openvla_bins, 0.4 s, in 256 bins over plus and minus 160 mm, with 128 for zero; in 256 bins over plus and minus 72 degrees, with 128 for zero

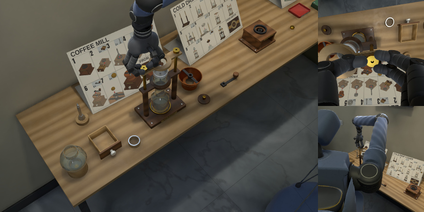R -54 -137 1298, 0 60 80, -90 35 -27, 11, tips 0 -18 158, 15 15 160, -15 16 160. Base. Camera 2059, 0 -59 -81

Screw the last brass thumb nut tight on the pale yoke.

128 125 125 128 128 128 33 128 120 130 128 136 130 128 136 129 128 128 128
